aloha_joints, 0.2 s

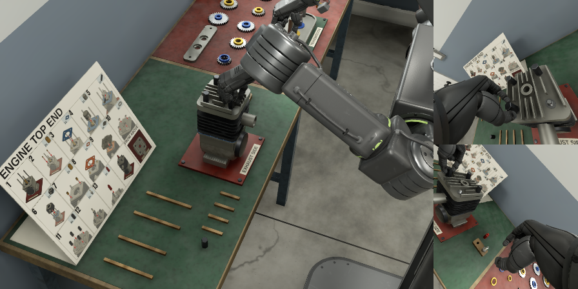R joints 129 81 -125 128 76 -58 36, 454 -289 1072, 0 0 -100, 97 26 0, 15, tips 13 20 104, 13 58 105, 5 37 62, -8 34 55, -18 33 50. L joints 122 2 -124 102 83 -74 124, 499 -15 1041, 1 2 -100, -90 -44 -1, 10, tips 13 -23 105, 14 -53 106, 5 -37 58, -9 -34 52, -18 -35 47. Torso joints 759. Base. Camera 150 930 1954, 26 -63 -73, -92 -38 1
[2.127, 0.033, -2.156, 1.786, 1.443, -1.285, 2.156, 0.12, 0.013, -0.023, 0.105, 0.014, -0.053, 0.106, 0.005, -0.037, 0.058, -0.009, -0.034, 0.052, -0.018, -0.035, 0.047, 2.244, 1.421, -2.177, 2.236, 1.318, -1.013, 0.632, 0.18, 0.013, 0.020, 0.104, 0.013, 0.058, 0.105, 0.005, 0.037, 0.062, -0.008, 0.034, 0.055, -0.018, 0.033, 0.050, 0.759, 0.000, 0.000, 0.000]

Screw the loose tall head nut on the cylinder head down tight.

[2.127, 0.033, -2.155, 1.787, 1.443, -1.285, 2.157, 0.00, 0.014, -0.035, 0.102, 0.015, -0.041, 0.103, 0.005, -0.037, 0.057, -0.009, -0.035, 0.052, -0.018, -0.035, 0.047, 2.244, 1.421, -2.176, 2.237, 1.318, -1.013, 0.632, 0.18, 0.012, 0.020, 0.104, 0.012, 0.058, 0.105, 0.005, 0.037, 0.062, -0.008, 0.034, 0.055, -0.018, 0.033, 0.050, 0.759, 0.000, 0.000, 0.000]
